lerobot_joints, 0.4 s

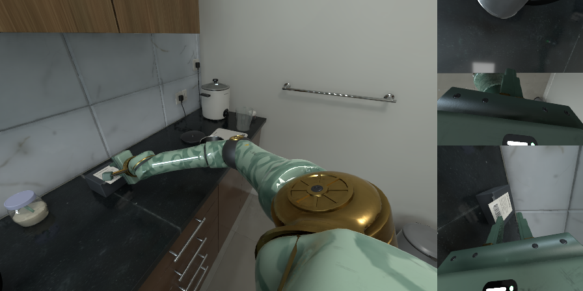R joints 68 50 -78 79 23 -35 -12, 700 -353 1005, 91 0 -43, 43 1 91, 28. L joints 58 40 -50 116 105 -110 96, 453 128 1031, 17 -34 -92, -5 -94 34, 0. Torso joints 379. Base. Head -60 31. Camera 97 -78 1439, 42 -74 -52, -87 -50 0
{"right_j1.pos": 67.9, "right_j2.pos": 50.2, "right_j3.pos": -78.2, "right_j4.pos": 79.1, "right_j5.pos": 23.2, "right_j6.pos": -34.5, "right_j7.pos": -11.7, "right_grip.pos": 26, "left_j1.pos": 58.0, "left_j2.pos": 39.7, "left_j3.pos": -50.4, "left_j4.pos": 115.7, "left_j5.pos": 105.5, "left_j6.pos": -110.3, "left_j7.pos": 96.2, "left_grip.pos": 0, "t1.pos": 379.3, "forward.pos": 0.0, "left.pos": 0.0, "turn_left.pos": 0.0, "pan.pos": -60.2, "tilt.pos": 31.5}

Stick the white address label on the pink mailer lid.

{"right_j1.pos": 54.2, "right_j2.pos": 47.0, "right_j3.pos": -64.3, "right_j4.pos": 75.0, "right_j5.pos": -5.4, "right_j6.pos": -26.8, "right_j7.pos": 0.0, "right_grip.pos": 26, "left_j1.pos": 58.0, "left_j2.pos": 39.8, "left_j3.pos": -50.4, "left_j4.pos": 115.6, "left_j5.pos": 105.5, "left_j6.pos": -110.3, "left_j7.pos": 96.2, "left_grip.pos": 3, "t1.pos": 379.2, "forward.pos": 0.0, "left.pos": -0.3, "turn_left.pos": 0.0, "pan.pos": -60.1, "tilt.pos": 31.5}
